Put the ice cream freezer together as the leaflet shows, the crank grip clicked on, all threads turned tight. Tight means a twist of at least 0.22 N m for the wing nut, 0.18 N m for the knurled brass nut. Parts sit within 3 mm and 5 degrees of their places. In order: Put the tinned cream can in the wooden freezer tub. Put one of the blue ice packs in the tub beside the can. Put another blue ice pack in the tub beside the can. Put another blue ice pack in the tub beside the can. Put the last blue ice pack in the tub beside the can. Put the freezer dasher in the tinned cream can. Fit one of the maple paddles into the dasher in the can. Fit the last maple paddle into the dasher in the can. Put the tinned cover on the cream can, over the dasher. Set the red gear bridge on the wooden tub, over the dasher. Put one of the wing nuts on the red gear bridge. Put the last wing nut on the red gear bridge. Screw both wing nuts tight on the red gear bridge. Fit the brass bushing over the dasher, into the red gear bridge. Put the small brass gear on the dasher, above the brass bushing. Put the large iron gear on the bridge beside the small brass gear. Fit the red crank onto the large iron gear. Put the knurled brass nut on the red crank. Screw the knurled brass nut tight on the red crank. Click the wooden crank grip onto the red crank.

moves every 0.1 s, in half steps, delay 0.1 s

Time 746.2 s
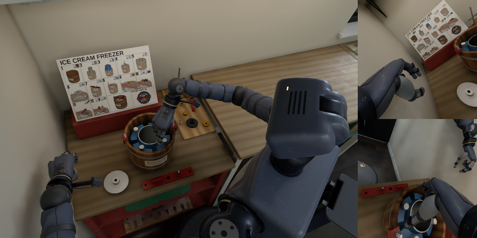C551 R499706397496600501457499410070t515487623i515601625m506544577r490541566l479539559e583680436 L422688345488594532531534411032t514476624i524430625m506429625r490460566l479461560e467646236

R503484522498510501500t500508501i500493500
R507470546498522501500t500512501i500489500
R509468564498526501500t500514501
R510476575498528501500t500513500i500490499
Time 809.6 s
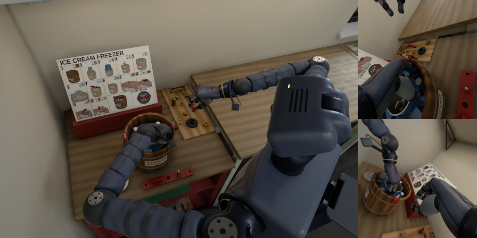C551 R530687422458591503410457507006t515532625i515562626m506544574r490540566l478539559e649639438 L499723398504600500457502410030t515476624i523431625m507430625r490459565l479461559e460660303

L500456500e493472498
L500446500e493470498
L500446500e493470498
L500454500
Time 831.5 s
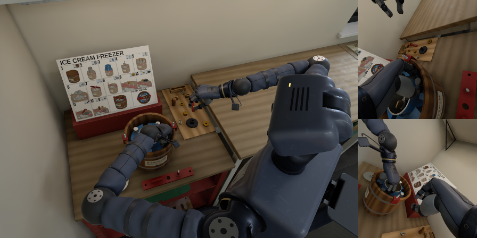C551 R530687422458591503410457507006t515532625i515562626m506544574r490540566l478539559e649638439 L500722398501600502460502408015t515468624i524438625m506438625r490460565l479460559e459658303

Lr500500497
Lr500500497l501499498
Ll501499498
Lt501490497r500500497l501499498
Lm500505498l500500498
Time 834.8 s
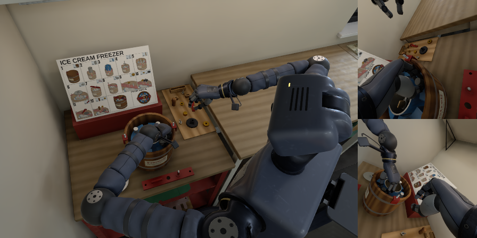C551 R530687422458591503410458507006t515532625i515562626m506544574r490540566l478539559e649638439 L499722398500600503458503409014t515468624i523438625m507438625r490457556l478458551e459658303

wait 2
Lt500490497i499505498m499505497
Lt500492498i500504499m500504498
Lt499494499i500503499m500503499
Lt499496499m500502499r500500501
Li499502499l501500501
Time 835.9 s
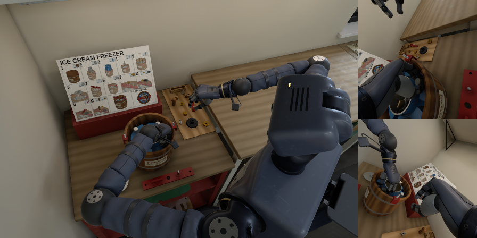C551 R530687422458591503410457507006t515532625i515562626m506544574r490540566l478539559e649638439 L499722398500600503458503409016t514469624i524438625m506438625r490458558l479459553e459658303

Lr500501502
L500502500t500498500i500501500m500501500r500500501
Lt500499500i500501500r500499500
Lt500501500i500499500m500499500r500499499l500499499
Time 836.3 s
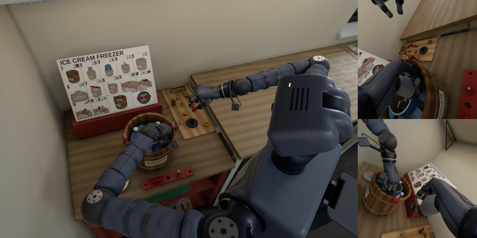C551 R530687422458591503410457507006t515532625i515562626m506544574r490540566l478539559e649638439 L499722398500600503458503409017t514470624i524438625m506438625r490459560l478460555e459658303

Lt500502500i500497500m500497500
hold
hold
Lt500501499i500498500m500498500
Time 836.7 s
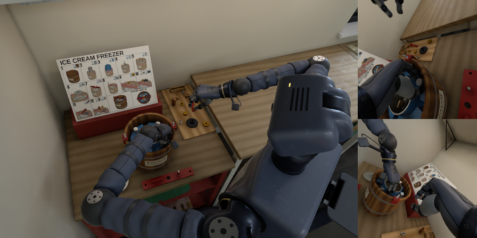C551 R530687422458591503410457507006t515532625i515562626m506544574r490540566l478539559e649638439 L499722398500600503458503409022t514473625i524436625m506436625r490458560l478459554e459658303

Li500498500m500498500
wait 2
Lt500502500i500497500m500498500r500501501l500501501
Lm500498500r500500502l501502503
Lt501501500m500498500r500500502l501501504
Lr500500502l501500504
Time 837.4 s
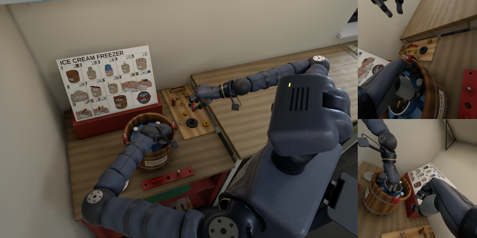C551 R530687422458591503410457507006t515532625i515562626m506544574r490540566l478539559e649638439 L499722398500600503458503409029t514476624i524431625m507432625r490459561l478461556e459658303

Lr500500502l500500502
Lr500500502l500500502
Lr500500502
hold
Lr500501501
Lt500501501i500501500r500501502
L501500497500504500500t500496500i499503500m500502500r500501501
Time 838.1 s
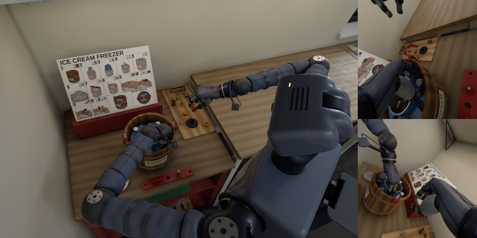C551 R530687422458591503410457507006t515532625i515562626m506544574r490540566l478539559e649638439 L499722398500600503458503409030t515476624i524431626m507431625r490459565l478461560e459658303

L503500495499508498500t500499500i500501500m500501500
L502500493497508499500t500499500
L501500491497508499500i500499500
Lr500500501
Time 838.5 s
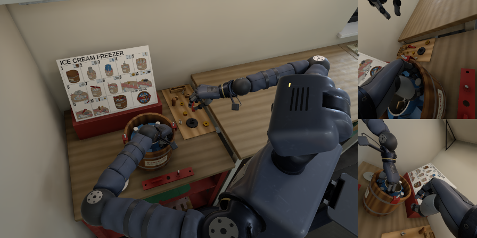C551 R530687422458591503410457507006t515532625i515562626m506544574r490540566l478539559e649638439 L500722397500600502454502411027t515475624i524432626m507432625r490460566l478461560e459658302

hold
hold
Lt500495500i500505500m500505500
hold
Lt500495500i500506500m500505500
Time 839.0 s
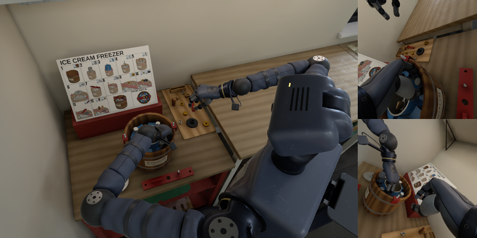C551 R530687422458591503410457507006t515532625i515562626m506544574r490540566l478539559e649638439 L500722396501600502453502412021t515472624i524436626m507436625r490460566l478461560e459658302

Lt500496500i500506500m500505500
Lt500496500i500506500m500505500
Lt500498499i500502499m500501499
Lt501491497i499504498m499503498r500500498l501500498
Lt501485495i499506497m499506497r500500497
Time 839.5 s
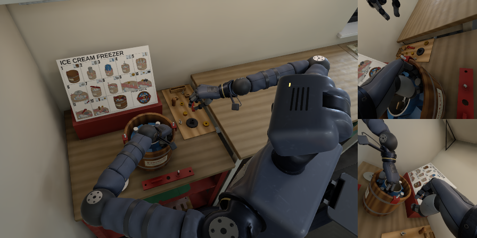C551 R530687423458591503410457507006t515532625i515562626m506544574r490540566l478539559e649638439 L500722396501600502453502412016t515470625i524439626m507438626r490460566l478461560e459658302

Lt501485495i499507497l501500497
Lt501490497i499506498m500505498r500500497
Lr500500497l501500497
Lr500500497
Lr500500497l500500498
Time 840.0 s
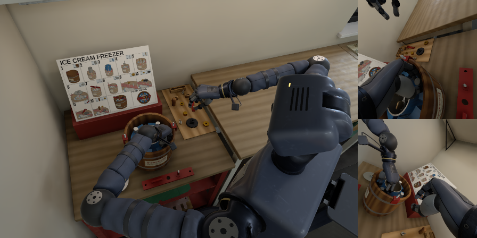C551 R530687422458591503410457507006t515532625i515562626m506544574r490540566l478539559e649638439 L500722396501600502453502412014t515468624i524439625m506438625r490460562l479461555e459658302

Lr500500497l500500498
hold
Lr500499498l500499498
hold
hold
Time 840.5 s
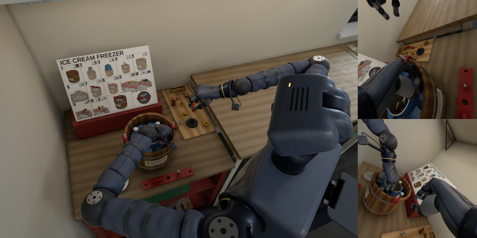C551 R530687422458591503410457507006t515532625i515562626m506544574r490540566l478539559e649638439 L500722396501600502453502412014t515468624i524439625m506438625r490459558l479460552e459658302

Lr499499499l500499499
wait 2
L498494501r500499499l500499499
L498490501
L497490505502496499500m500506498r500499499
L498492507504492501500t501488496i498507498r500499499
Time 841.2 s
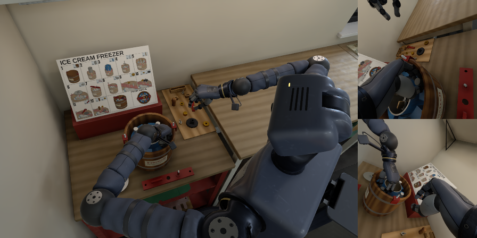C551 R530687423458591503410458507006t515532625i515562626m506544574r490540566l478539559e649638439 L499722397501600502453502412014t515468624i524439625m506438625r490458556l478458551e459658302

L498494507504490501500t501486496m500507497
L497494505504490501500i498508498m500508497
L497496505504492501500
L499500503
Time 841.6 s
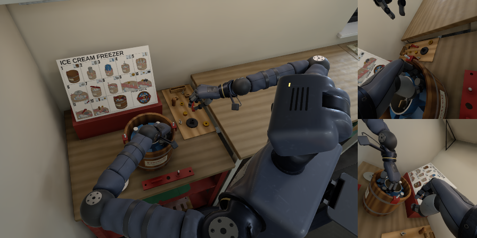C551 R530687423458591503410458507006t515532625i515562626m506544574r490540566l478539559e649638439 L499721398500600505459505409014t515468624i523439625m506438625r490457556l478458551e459658302

L500502500502498499500
L500502500
L500502500
L500502500
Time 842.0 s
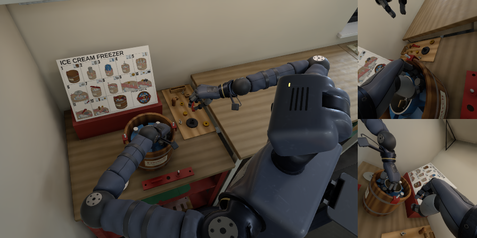C551 R530687423458591503410458507006t515532625i515562626m506544574r490540566l478539559e649638439 L499722399500600506461506408014t515469624i523440626m506439625r490457556l478458551e459659301

hold
hold
L501500497
L503500497
L503500497
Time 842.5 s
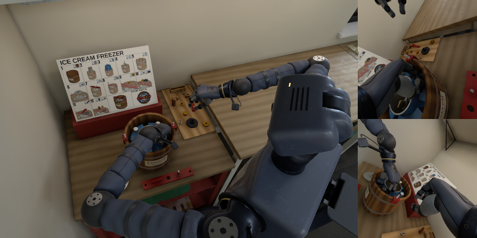C551 R530687423458591503410457507006t515532625i515562626m506544574r490540566l478539559e649638439 L499722399500600507460506408014t515468624i523440626m506439625r490457556l478458551e459659301

L503500497
L503500497
hold
hold
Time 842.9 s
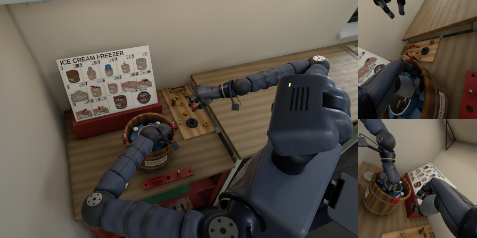C551 R530687423458591503410457507006t515532625i515562626m506544574r490540566l478539559e649638439 L500722398500600507460506408014t515468624i523440626m506439625r490457556l478458551e459659301

hold
L499502498t501493498i500504499m500504498
Lt501500500i500501500m500501500
Lt500502500i500498500m500499500
Lt500503500i499497500m500498500
hold
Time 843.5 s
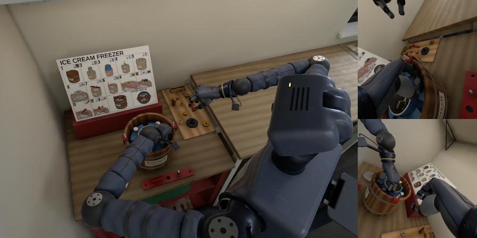C551 R530687423458590503410457507006t515532625i515562626m506544574r490540566l478539559e649638439 L500722398500600507460506408017t515470624i524438626m506437626r490457556l478458551e459659301

Lt500501500
Lt500501500i500499499m500498499
Li500499499
hold
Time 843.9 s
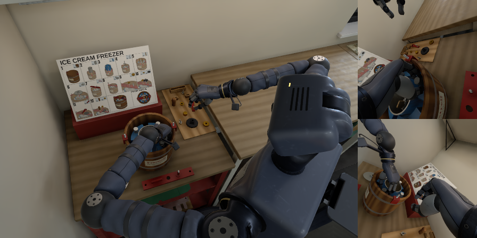C551 R530687423458591503410457507006t515532625i515562626m506544574r490540566l478539559e649638439 L500722398500600506460506408022t515472624i523434626m507433625r490457556l478458551e459659301

hold
Lt500503500i500496500m500497500r500501502l500501501
Lr500502506l501502505
Li500496500r500501504l500502504
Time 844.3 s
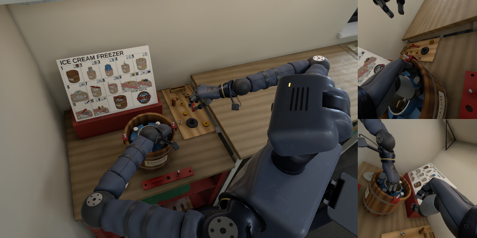C551 R530687422458591503410457507006t515532625i515562626m506544574r490540566l478539559e649638439 L500722398500600506461506408028t515474624i524430625m507430625r490459558l478459552e459659301

Lt500502500i500499500m499500500r500501507l501502506
Li500501500m500501500
Lr500501505l501501504
Lr500500502
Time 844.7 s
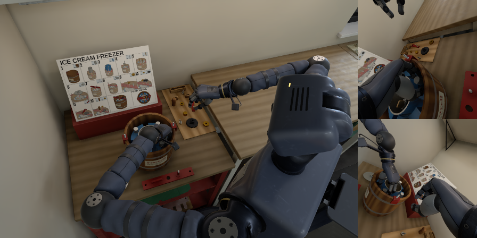C551 R530687422458591503410457507006t515532625i515562626m506544574r490540566l478539559e649638439 L500722398500600506460506408030t515476624i524430625m506430625r490460565l479461559e459659301

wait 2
L501500502498502501500t501499500i500501500m500501500
L500500506496504499500t501494499i500504499m500504499r500500499l500499499
L499498509494506500500t501488498i499506499m500506498r500500497l500500497
L501498508494506500500t501486497i499507499m499507498l501500497
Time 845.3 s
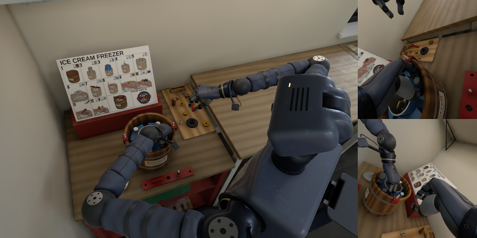C551 R530687422458591503410457507006t515532625i515562626m506544574r490540566l478539559e649638439 L500722399501600504459504409025t515472624i523433625m507432625r490460565l479461559e460658303

Lt499504501i500498501m500498501r500500502l500500502
L501500502t499508502i501496501r500500502l500500502
Lt499509502i501495501m500495502r500500502
Lt500502500i501505500m500504500r500500501l500500501
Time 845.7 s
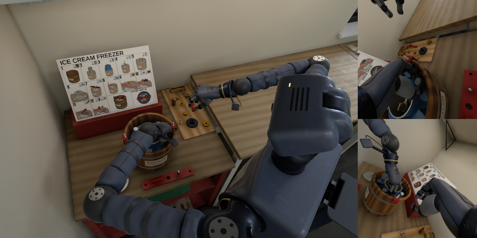C551 R530687422458591503410457507006t515532625i515562626m506544574r490540566l478539559e649638439 L500722400500600502457502410023t515472624i523433625m506433625r490460565l479461559e460658305

Lt500499500i500505500m500505500
Li500506500m500506500
Li500506500m500505500
Li500506500m500505500
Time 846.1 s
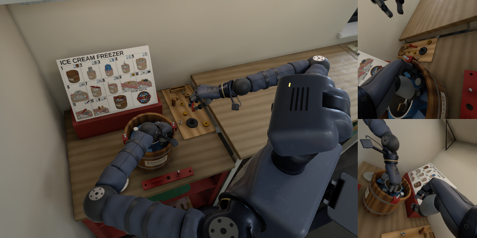C551 R530687422458591503410457507006t515532625i515562626m506544574r490540566l478539559e649638439 L500722400500600502457502410021t515474624i524437626m506437626r490460566l479461560e460658305

Li500501500m500506500
Lt500496499i499503499m500501499r500500499
Lt501491498i499504498m500503498r500500498l500499498
Lt501486496i498507497m500505496r500500497l501500497
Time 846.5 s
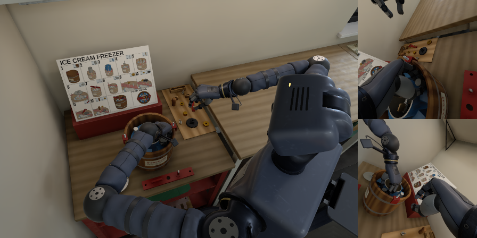C551 R530687423458591503410457507006t515532625i515562626m506544574r490540566l478539559e649638439 L500722400501600502457502410017t515472624i524440626m506440626r490460566l479461560e460658305

Lt501490498i499506498m500505498r500500497l501499497
Lr500500497l501499497
Lr500500497
Lt501492498r500500497l500500498
Lr500500497l500500498
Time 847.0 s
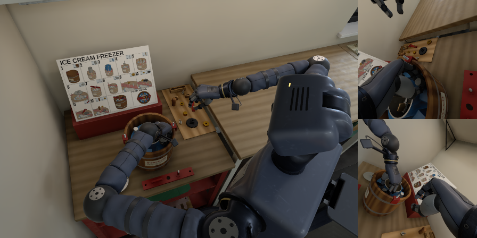C551 R530687423458591503410457507006t515532625i515562626m506544574r490540566l478539559e649638439 L500722400500600502457502410015t515470624i524440626m507440625r490460561l479460555e460658305

hold
Lr500499497l500499498
hold
hold
Lr499499499l500499498
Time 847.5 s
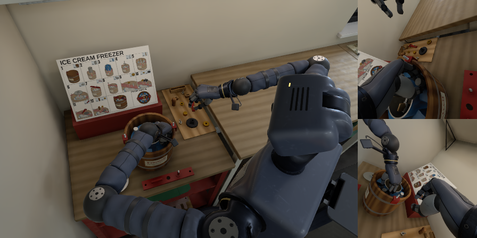C551 R530687423458591503410457507006t515532625i515562626m506544574r490540566l478539559e649638439 L500722400500600502457502410015t515470624i524440626m507440625r490459557l479459552e460658305

hold
hold
Lr500499499
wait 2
L497494499
L497492499
L497490497500498500500
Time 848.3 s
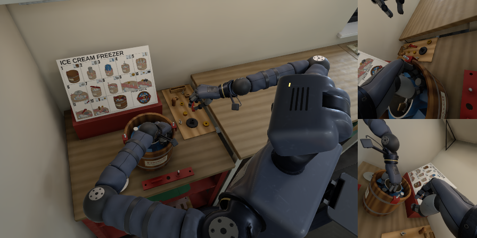C551 R530687423458591503410457507006t515532625i515562626m506544574r490540566l478539559e649638439 L499722400500600502457502410015t515471624i524440626m507441625r490458556l478458551e460658305

L498492494501494502500t501490497i498507498r500499500
L498494494503494503500t501488496i498508497m499505497
L501498496t502486496m499506497
L501502497
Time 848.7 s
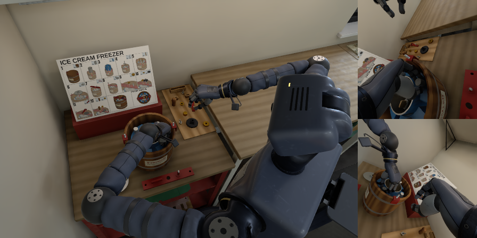C551 R530687422458591503410457507006t515532625i515562626m506544574r490540566l478539559e649638439 L499721399499600503460502408014t515470624i524441625m506441625r490457556l478458551e459658303

hold
L500500500t501487496m500505498
L500500500
hold
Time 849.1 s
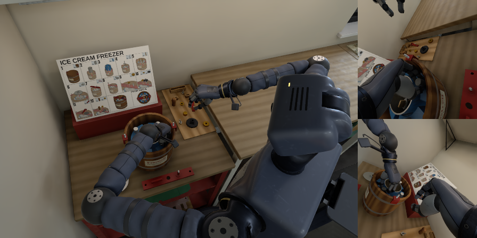C551 R530687423458591503410458507006t515532625i515562626m506544574r490540566l478539559e649638439 L499722399499600503460502409014t515470624i524440625m506441625r490457556l478458551e459658303

hold
L501498497
L503498497
Le499492503
L504498499
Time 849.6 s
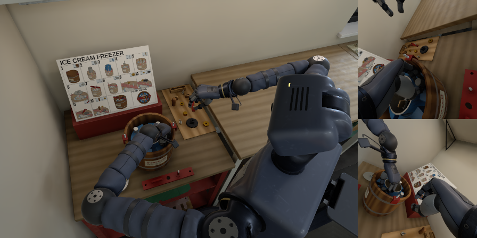C551 R530687423458591503410458507006t515532625i515562626m506544574r490540566l478539559e649638439 L499722398499600503460502409014t515470624i524440625m506441625r490457556l478458551e459658303

hold
L502498499
hold
hold
L500500500t500493499i499504499m500502499
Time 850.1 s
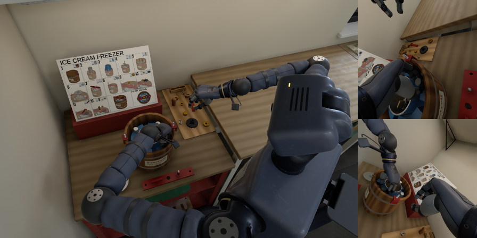C551 R530687422458591503410457507006t515532625i515562626m506544574r490540566l478539559e649638439 L499722398499600503460502409014t515470624i524440625m506441625r490457556l478458551e459657303

Lt500499500i500500501m500501500
Lt500501500i500498500m500498500
Lt500502500i500498500m500497500
hold
Lm500499500
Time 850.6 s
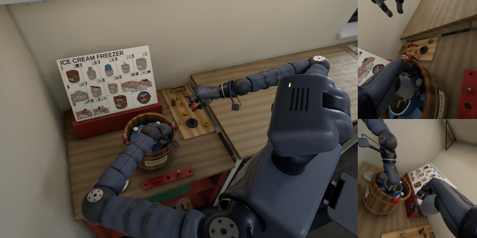C551 R530687422458591503410457507006t515532625i515562626m506544574r490540566l478539559e649638439 L499722398499600503460502409019t515473624i524438626m506439625r490457556l478458551e459657303

Lt500501499i500497499m500498500
Lt500502499i500497500
Li500498500
Lt500500501i500497500m500497500r500501502l500501501
Lt500500501i500495500m500494500r500502503l500502504
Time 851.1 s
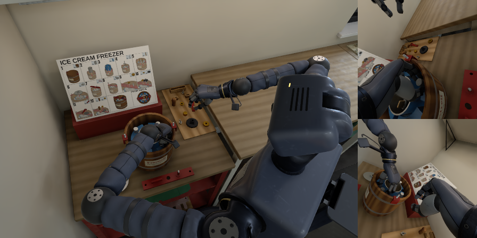C551 R530687422458591503410457507006t515532625i515562626m506544574r490540566l478539559e649638439 L499722398499600503460502409024t515475624i524435625m506436625r490457556l478458551e459657303

Lr500502507l501502506
Lt500501500l500500504
Ll500500502
Lr500500502l500500502
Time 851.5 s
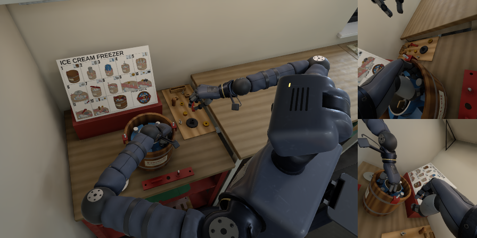C551 R530687422458591503410457507006t515532625i515562626m506544574r490540566l478539559e649638439 L500722398499600503460502409030t514476624i524430626m506431625r490459564l478460557e459657303

Lr500500502
Lr500500502
Ll500500501
Lr500501501
Ll501500501
hold
L499500498t501497500i500502500l501501501
L501500496497502499500t501492498i499504499m500503499r500500498l500500499
L503500495497504499500t501497500i500502500m500501500r500499500l500501501
